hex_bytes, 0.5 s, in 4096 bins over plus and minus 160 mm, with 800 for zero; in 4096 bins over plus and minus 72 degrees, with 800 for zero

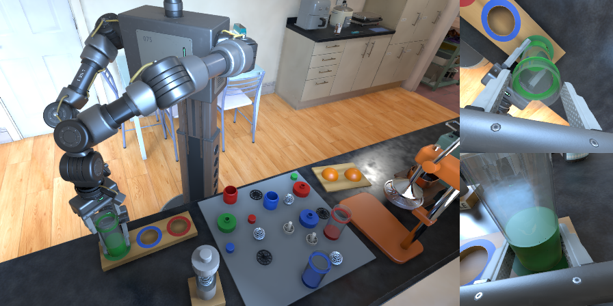R -323 795 451, 40 35 -85, -90 0 -43, 56. L -325 654 453, 0 100 0, -56 0 -83, 69. Base. Camera 835, 3 65 76, 100 -5 0

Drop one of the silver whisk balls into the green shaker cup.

80080080080080080095781B7E06F78087F77965FD800800800
